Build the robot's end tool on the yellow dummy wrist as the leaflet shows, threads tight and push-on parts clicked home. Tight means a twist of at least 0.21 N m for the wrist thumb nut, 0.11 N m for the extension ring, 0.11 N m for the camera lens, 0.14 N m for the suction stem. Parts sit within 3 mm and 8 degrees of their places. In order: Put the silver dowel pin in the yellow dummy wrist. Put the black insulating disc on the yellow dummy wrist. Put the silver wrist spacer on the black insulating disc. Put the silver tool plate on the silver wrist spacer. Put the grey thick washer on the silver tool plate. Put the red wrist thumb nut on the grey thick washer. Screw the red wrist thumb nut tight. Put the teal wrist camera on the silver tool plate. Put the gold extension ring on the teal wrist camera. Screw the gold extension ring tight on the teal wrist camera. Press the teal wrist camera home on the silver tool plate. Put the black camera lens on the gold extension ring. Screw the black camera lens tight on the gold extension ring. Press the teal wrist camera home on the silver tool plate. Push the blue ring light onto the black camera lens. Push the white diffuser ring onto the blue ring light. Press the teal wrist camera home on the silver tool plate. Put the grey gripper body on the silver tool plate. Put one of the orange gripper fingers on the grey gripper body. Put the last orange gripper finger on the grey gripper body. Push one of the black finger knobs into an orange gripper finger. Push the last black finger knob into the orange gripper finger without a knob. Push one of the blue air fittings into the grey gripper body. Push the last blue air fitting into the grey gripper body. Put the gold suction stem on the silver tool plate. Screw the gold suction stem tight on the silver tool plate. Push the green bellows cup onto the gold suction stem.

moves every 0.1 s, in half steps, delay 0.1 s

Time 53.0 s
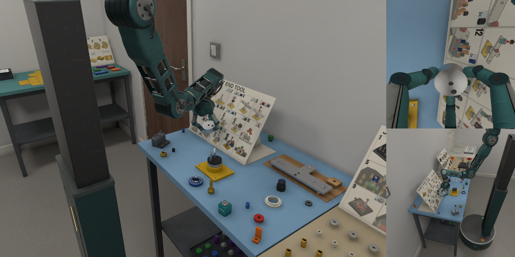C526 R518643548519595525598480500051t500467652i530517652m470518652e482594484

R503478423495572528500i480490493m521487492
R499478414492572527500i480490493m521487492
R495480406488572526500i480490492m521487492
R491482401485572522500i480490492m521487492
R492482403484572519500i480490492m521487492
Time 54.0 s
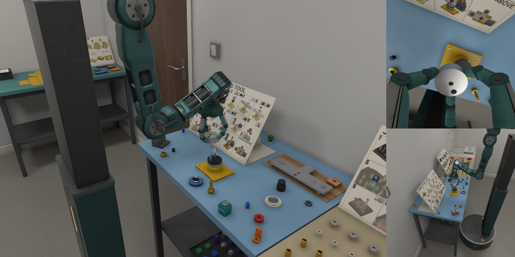C526 R518634508501600499526499404051t500467652i530517652m470518652e466599462

R515500469500562498500i480491492m521487492
R511512477500548498500i480491492m521487492
R508518483500532498500i480491492m521487492
R506514490500516500500i480491492m521487492
Ri480491492m521487492
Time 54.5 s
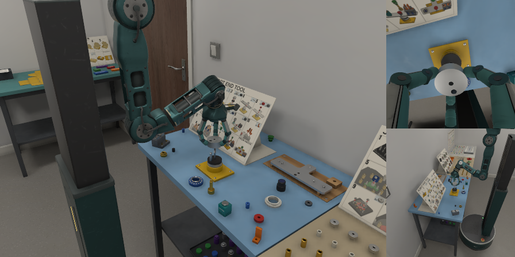C526 R521637501501600499480500402051t500467652i530517652m470518652e460599459

R500500500500500498500i480491492m521487492
Ri480491492m521487492
Ri480491492m521487492
R500498500500500500500i480491492m521487492
R499502502i480491492m521487492
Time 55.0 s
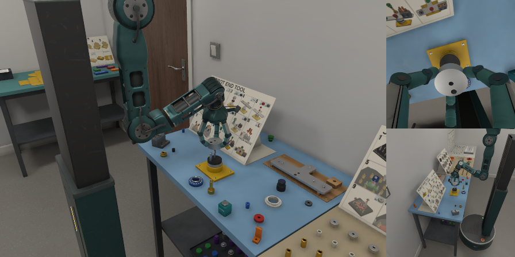C526 R521637501502600499480499402051t500467652i530517652m470518652e459599459

R499508502500502502500i480491492m521487492
R499510502i480491492m521487492
R500508502i479491492m521487492
R500510500i479491492m521487492
R500510498i479492492m521487492
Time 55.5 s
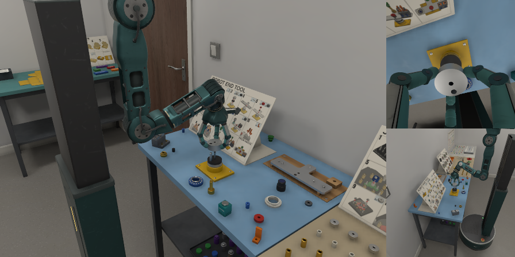C526 R521639502501600499479499402051t500467652i530517652m470518652e459599459

R500510500i479492492
R498510500i479492492
R498510500i479492492
R500510500i479492492
R500510500i479492492
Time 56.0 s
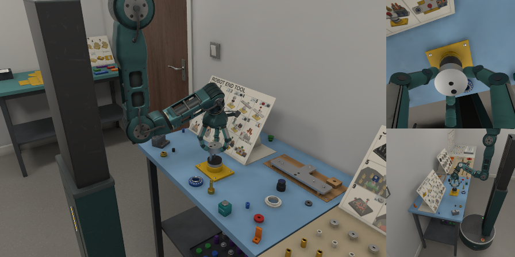C526 R521642502501600499479499402051t500467652i530517652m470518652e458599459

R498510500i479492492
R498510500i479492492m521487492
R498510499i479492492
R498510500i479492492
R498510500i479492492
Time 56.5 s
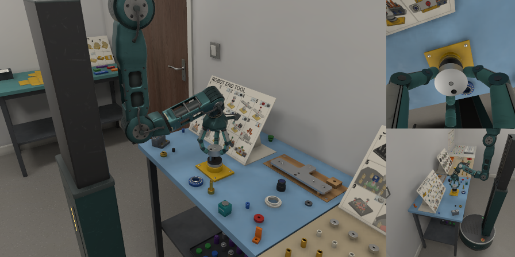C526 R521645502501600499479500402051t500467652i530517652m470518652e458599458

R498510500i479492492
R498510499i479492492
R500510498i479492492
R498510500i479492492
R498510500i479492492
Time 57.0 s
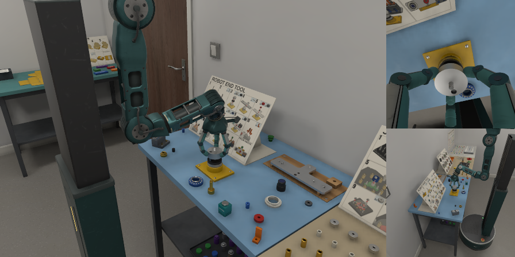C526 R521649502501600499479499402051t500467652i530517652m470518652e457599458

R498510499i479492492
R498510499i479492492m521487491
R498510500i479492492
R498510500i479492492
R498510500i479492492m521487492
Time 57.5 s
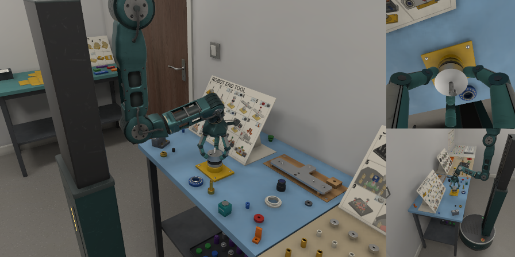C526 R521651502501600499479499402051t500467652i530517652m470517652e457599458

Rt499515495i479492492m521487492
Ri479493492m521488492
Ri479493492
Ri479493492
Rt500511497i484494495m516491495
Rt500504499i494498499m506497499
Rt500499500i501500500m499500500
R500500500t500499500
R500496500t500498500i501501500m499501500
R500476500t500498500i501501500m498501500
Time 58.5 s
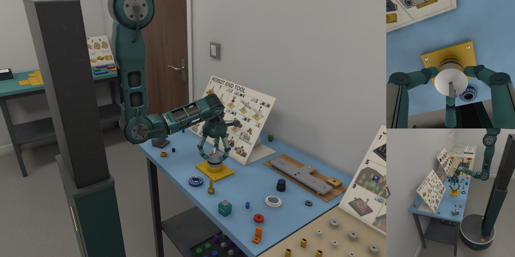C526 R521652502501600499479500402055t500465652i532518652m468518653e457599458

R505454497t500494500i505503500m495503500
R534444487500496500500t500489500i510506500m491505500
R564446475500492500500t500485500i513508500m488507500
R585464468500488502500t500483500i515508500m486508500
R594484464499488502500
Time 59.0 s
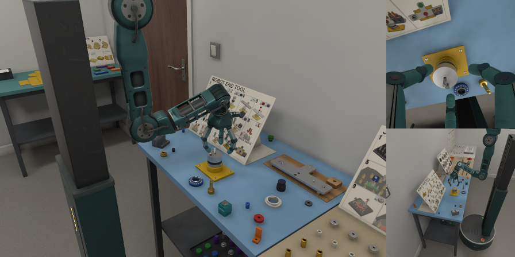C526 R530640498501600500483500401081t500451653i543525653m458524653e469599462

R598496463498488500500
R598502463500488500500i502501500
R596506463500488500500
R596508463500488498500
R596508463500488498500
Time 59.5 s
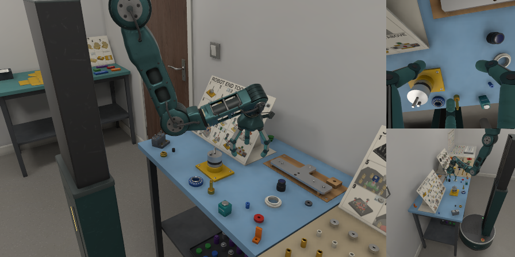C526 R556640488500600500495500400099t500442652i550529653m450529653e494593463

R596508463500488500500
R591508467500488500500
R583508469500488498500
R565508473500492498500
R549506481500494500500
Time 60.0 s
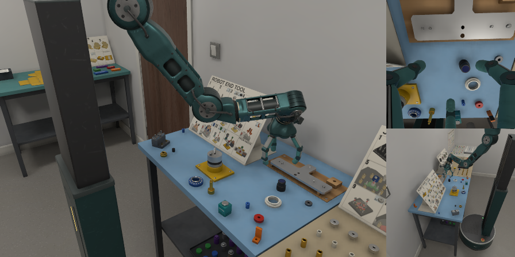C526 R582642478500600500506500400099t500442652i551529653m450529653e517579460

R524502490
R507500496
hold
hold
B501500500
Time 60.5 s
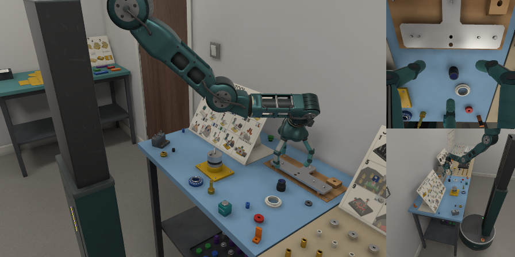C526 R586643476500600500508500400099t500442652i551529653m450529653e522575459

B510500500
B525500500
B539500499
B544500499
R510506508 B541500499
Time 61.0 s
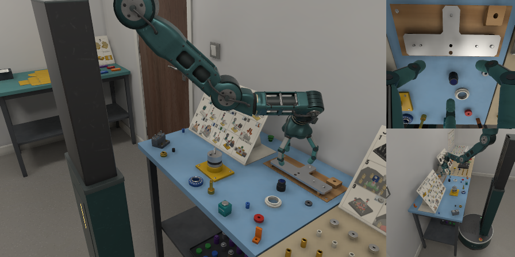C526 R597642484500600500508500400099t500442652i551529653m450529653e534575467

B529500500
B513500500
hold
hold
hold
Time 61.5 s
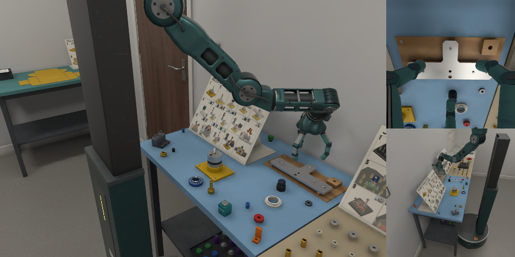C526 R603642488500600500508500400099t500442652i551529653m450529653e540575472

hold
hold
hold
hold
hold
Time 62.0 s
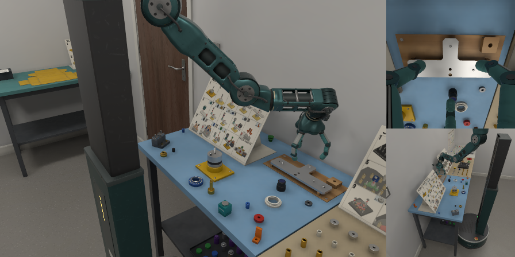C526 R605643489499600500508500400099t500442652i551529653m450529653e540575472

R495498497
R500512500e500512500
R503532503e500530500
R503546503e500540500
R502548500e502540500
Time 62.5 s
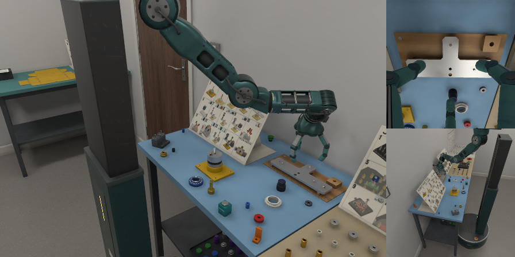C526 R604647489500600500508500400099t500442652i551529653m450529653e540580472

R500544498e502540500
R498534499e498542500
R498520500e498534500
hold
hold
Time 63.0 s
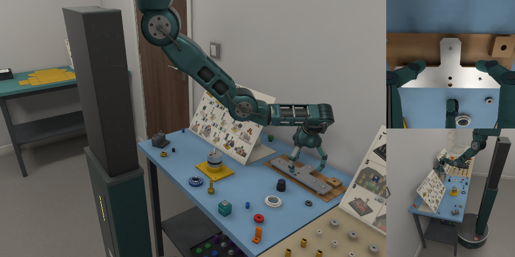C526 R604656488500600500508500400099t500442652i551529653m450529653e540589472

hold
hold
R500504500
R502518501
R503532503500502500500
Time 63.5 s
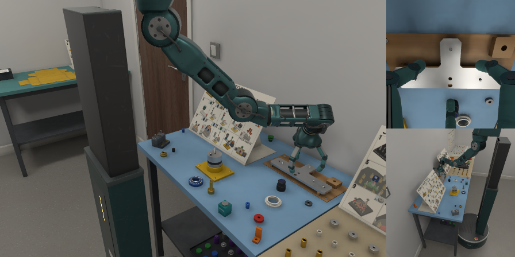C526 R604657488500600500508500400099t500442652i551529653m450529653e541588472

R502536501
R500532500
R500518500
hold
hold
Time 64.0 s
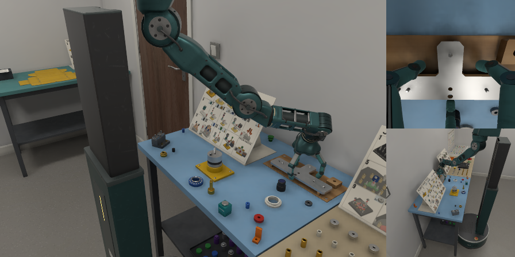C526 R604664489500600500507500400099t500442652i551529653m450529653e543585472

hold
Rt500503500i498499500m502499500
Rt500506500i496498500m504498500
Rt500505500
Rt500504500i496498500m504498500
Rt500504500i496498500m504498500
Rt500504500i496498500m504498500
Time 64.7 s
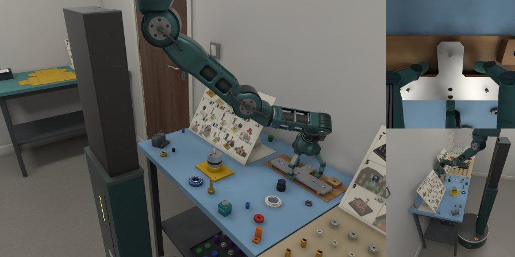C526 R604664489500600500507500400088t500449652i546526653m454527653e543585472

Rt500505500i496498500m499500500
Rt500505500i496498500
Rt500505500i496498500
Rt500505500i496497500
Rt500505500i496497500
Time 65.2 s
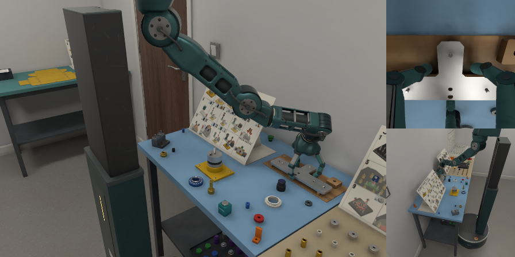C526 R604664489500600500507500400081t500455652i541524653m453527653e543585472

Rt500505500i496497500
Rt500505500i496497500
Rt500505500i496497500
Rt500505500i495497500
Rt500505500i495497500
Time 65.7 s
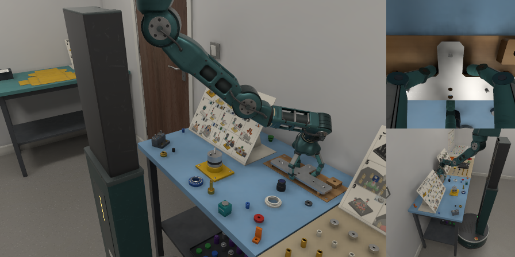C526 R604664489500600500507500400071t500463652i535520653m453527653e543585472

Rt500505500i495497500
Rt500505500i495497500
Rt500501500i495497500
Ri495497500
Rt500507498i493496498m507496500
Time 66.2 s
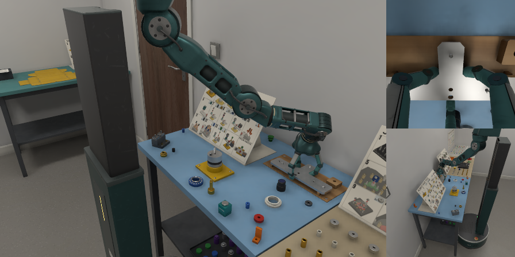C526 R604664489500600500507500400062t500468653i527516653m453527653e543585472

Rt500518493i481489491m521487496
Rt500527488i471483483m534480490
R498496500t500528487i468482481m537478488
R497476497t500527488i469482482
R492452492m537478488
R471440474m537478488
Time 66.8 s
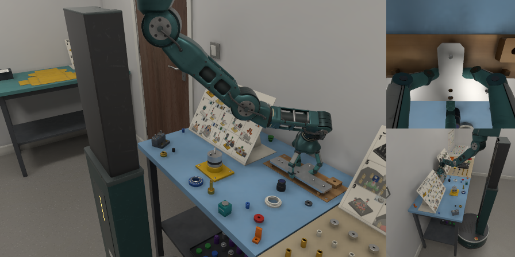C526 R604659488500600500507500400059t500470652i526515652m454527652e540589471

R444440459m537478488
R425444457
R417450467500500500500
R414458493501502498500
R409464517503506495500
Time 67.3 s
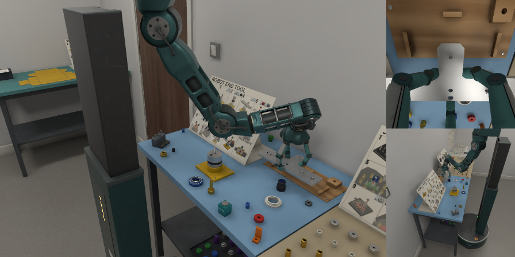C526 R584646480502600501506501400058t500470652i526515652m454527652e520603468

R410468535502506493500
R410470545502506493500
R411474549503504495500
R413478549504502499500
R411480547
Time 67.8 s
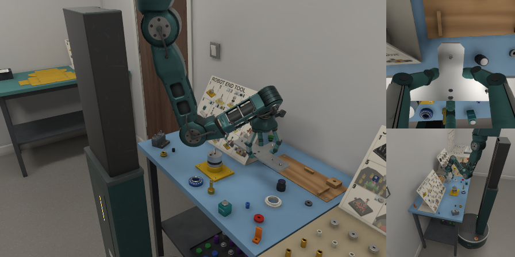C526 R560638492507600503502503400058t500470652i526515652m454527652e497611472

R410482544503498503500
R407486540501496504500t500526489i469484483m537478488
R406488534497496505500
R409496525496494507500i469484483m537478488
R418504519496492509500i469484483m537477488
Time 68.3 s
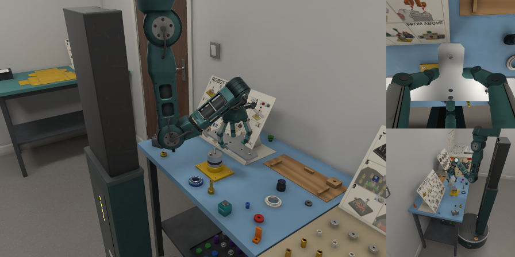C526 R533636502503600502506502400058t500470652i526515652m454527652e478613472

R439516511496494507500i469484483m537477488
R461522508497498505500i469484483m537477488
R483514504i469484483m537477488
R496504501i469484483m537477488
Ri469484483m537477488
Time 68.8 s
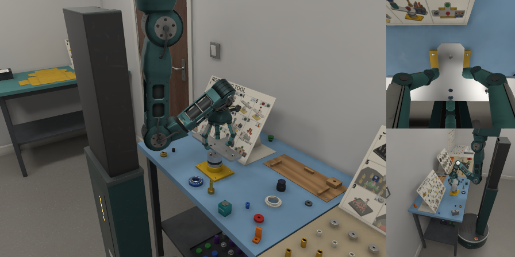C526 R525639503500600500507500400058t500470652i526515652m454527652e470612469

Ri469484483m537477488
Ri469484483m536477488
R499502502499498502500i469484483m536477488
R500506506i469485483m537477488
R501508506i469485483m537477488
R502508501i469485483m537477488
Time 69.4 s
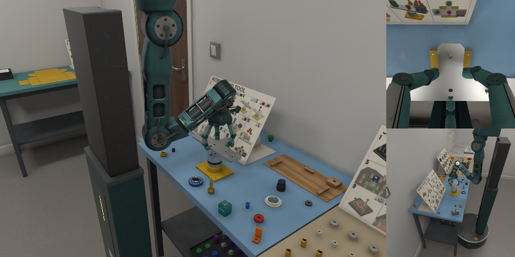C526 R525641504499600499508499400058t500470652i526515652m454527652e471612469

R500508500i469485483m536477488
R500508498i469485483m536477488
R500510500i469485483m536477488
R500510500i468485483m537477488
R498508500t499525489i468485483m537477488
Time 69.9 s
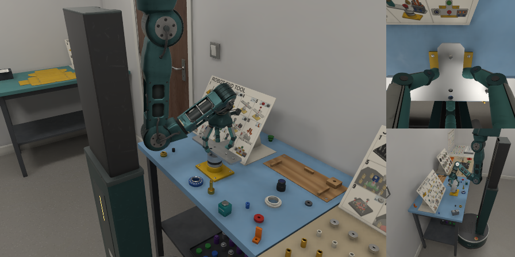C526 R525644504499600500508500400058t500470652i526515652m454527652e469612469

R500508500i468485483m536477488
R500508500i468485483m536477488
R500508500i468485483m536477488
R500508500i469485483m536477488
R500508500i469486483m536477488
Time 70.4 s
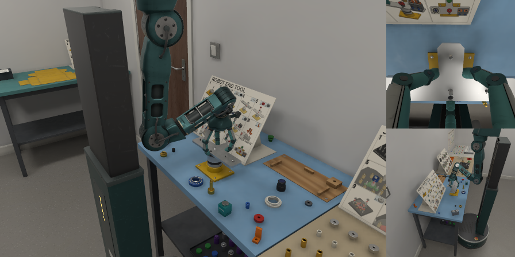C526 R525646504499600500508500400058t500470652i526515652m454527652e468612469

R500508500t499525489i469486483m536477488
R498508500t499525489i469486483m536477488
R498506500t499525489i469486484m536477488
Rt499525489i469486484m536477488
Rt499525489i469486484m536477488
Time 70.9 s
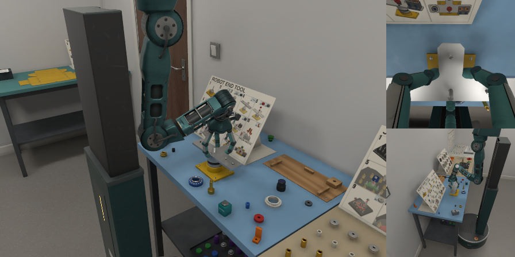C526 R525648504499600499508499400058t500470652i526515652m454527652e468612468

Rt499525489i469486484m536477488
R500504500t499521491i472488487m531480491
Rt499519493i475489490m527482494
Rt499502502i491498500m516489500
Rt500473506i516511505m496502504
Rt500460504i539523502m477513501
R500504502500500500500t500456499i542524499
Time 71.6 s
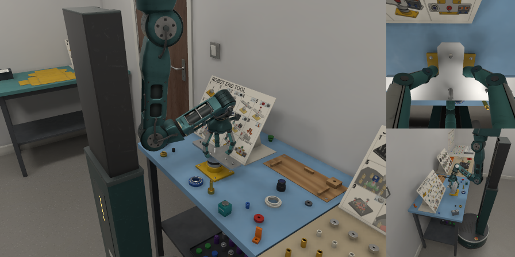C526 R525649504499600499508499400091t500447658i541524657m447530656e468612468

Rt500470495i530517496m482510497
Rt500484496i515509496m490506497
Rt500494498
Rt500497499m497502499
hold
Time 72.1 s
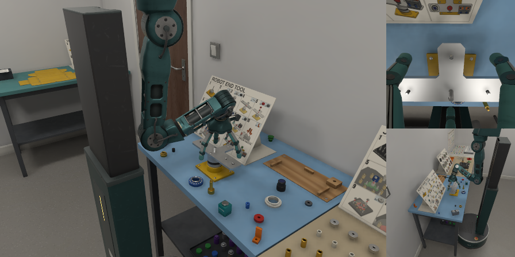C526 R525649504499600499508499400148t500416653i573542653m427542652e468612468

Rt500499499i500500499m501500500
R500476500t500511500i495497500m505497500
R502436500t500513500i490494500m510494500
R514410507505502497500t500511500i490494500m510494500
R532406521514504490500t500507500i490494500m510494500
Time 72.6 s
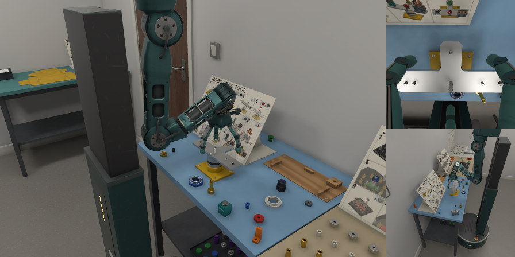C526 R526637505500600501508501400129t500428653i564537653m437537653e473613470

R546408534521504486500t500505500i490494500m510494500
R554408540525500485500t500504500i490494500m510494500
R556410541530492486500t500505500i490494500m510494500
R560412540533482485500t500507500i490494500m510494500
R572428531531472484500t500508500i490494500m510494500
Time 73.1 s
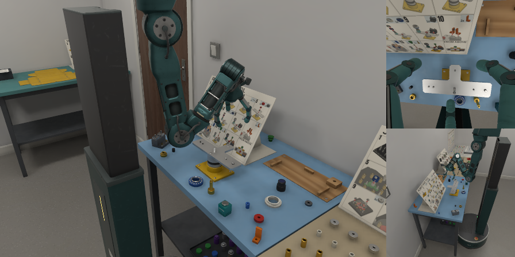C526 R541612516513596526514524404100t500437653i549528653m451528653e494612475

R590452520528462479500t500508500i490494500m510494500
R603482507519464470500t500508500i490494495m510494495
R608508495508474465500t500509499i490494490m510494490
R608526485496482462500t500509500i490494486m510494486
R601536476487488458500t500511497i490494489m510494489
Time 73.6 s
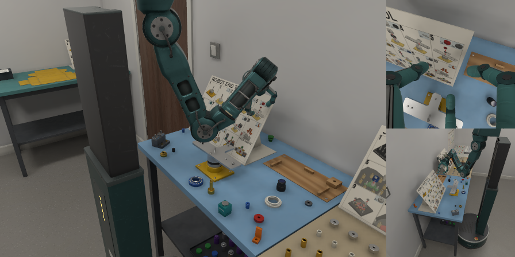C526 R569609517527586543547527416065t500450652i532518643m468518643e511607474

R598540465478490456500t500512491i496498493m504498493
R596540455470490454500t500512488i497498497m503498497
R591538446463486452500t500512487i498499499m502499499
R586538439455484454500t500509495i497498499m503498499
R578536433447480456500t500505501i490494495m510494495
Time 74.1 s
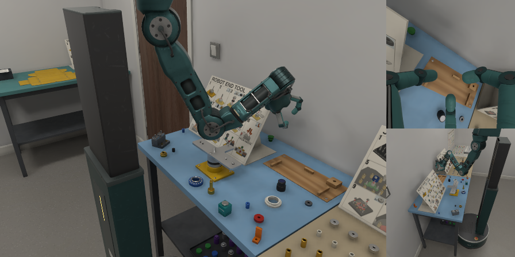C526 R597620502560576523561475425041t500470639i525514636m476514636e516605474

R569532429442474459500t500496502i499500500m501500500
R557528426438468466500t500499497
R547526426435466473500t500501496
R536526429435462481500t500501498i501501501m499501501
R524528432434460490500t500504498i492496496m508496496
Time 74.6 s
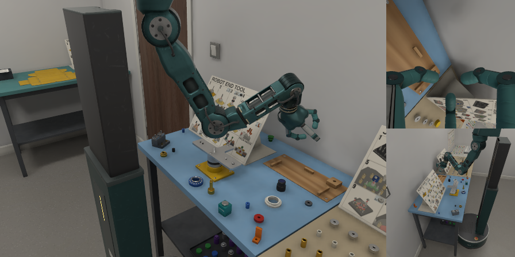C526 R610626485574567507565431469040t500470637i524514636m476514636e520603473

R514530434436456500500t500500499i501500500m499500500
R505532439438454508500t500501500i502501501
R495536441442454517500
R487540448447452526500m498501501
R477546452451452535500
